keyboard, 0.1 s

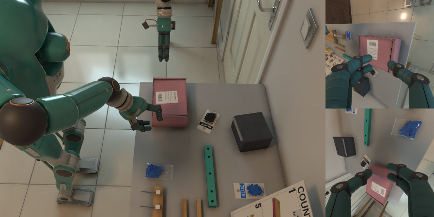R -36 891 611, 52 85 13, -82 53 -20, 30, tips 0 -24 146, 12 23 147, -12 23 147. L 1 895 921, -1 82 -57, 1 57 82, 30, tips 0 24 145, 12 -23 147, -12 -23 147. Base. Camera 1073, 0 80 60, 100 0 0

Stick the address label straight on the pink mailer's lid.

esc
